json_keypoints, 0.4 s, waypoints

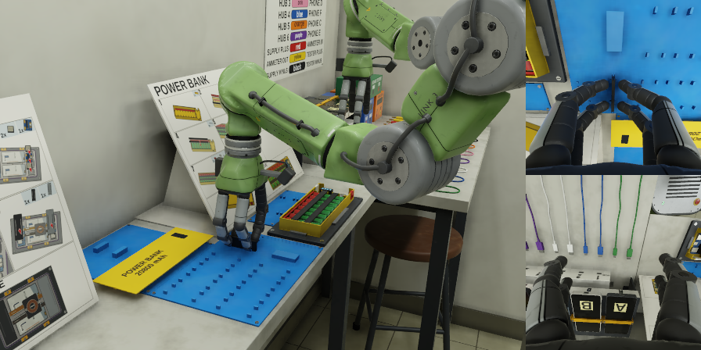R 328 -514 144, 0 0 -100, 0 100 0, 126, tips 18 -74 147, 18 74 147, -18 74 147, -18 -75 146. L 426 13 22, 0 0 -100, 11 99 0, 13, tips 19 14 147, 18 -15 147, -18 -14 147, -18 14 147. Base. Camera 127 829 420, 29 -90 -31, -95 -32 3
{"right": {"points": [327.6, -513.9, 264.0, 327.3, -587.2, 144.2, 327.9, -441.1, 143.8], "thumb": [18.4, -74.1, 146.6], "index": [18.4, 73.8, 146.7], "middle": [-18.4, 73.8, 146.7], "ring": [-18.4, -74.7, 146.2]}, "left": {"points": [425.5, 12.4, 141.9, 427.4, 28.9, 22.0, 423.8, -3.7, 21.9], "thumb": [18.8, 14.2, 146.7], "index": [18.4, -14.6, 146.7], "middle": [-18.4, -14.0, 146.7], "ring": [-18.4, 14.5, 146.6]}, "base": [0.0, 0.0, 0.000]}

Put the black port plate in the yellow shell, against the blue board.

{"right": {"points": [327.5, -513.6, 264.2, 327.4, -586.8, 144.3, 327.4, -440.7, 144.2], "thumb": [18.4, -73.8, 146.7], "index": [18.4, 73.6, 146.7], "middle": [-18.4, 73.6, 146.7], "ring": [-18.4, -74.3, 146.3]}, "left": {"points": [425.4, 12.4, 142.0, 426.7, 22.5, 22.1, 424.5, 2.6, 22.0], "thumb": [18.8, 5.5, 146.7], "index": [18.4, -5.5, 146.9], "middle": [-18.4, -5.0, 146.8], "ring": [-18.4, 6.4, 146.7]}, "base": [-0.5, 0.4, 0.000]}
